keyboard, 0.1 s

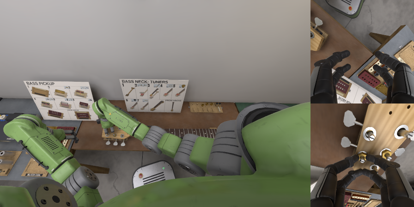R -308 726 270, -19 98 -7, 35 0 -94, 13, tips 18 -14 146, 18 15 146, -18 5 142, -18 -5 143. L -491 654 156, 1 100 0, -78 0 -63, 55, tips 19 36 147, 18 -36 147, -18 -36 147, -18 35 147. Base. Head -16 57. Camera 789, 0 84 54, 100 0 0

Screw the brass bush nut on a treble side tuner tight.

R> w3 e12 x13 thumb 0 -2 0 index 0 2 1 middle 0 2 0 ring 0 -2 0 L> x1
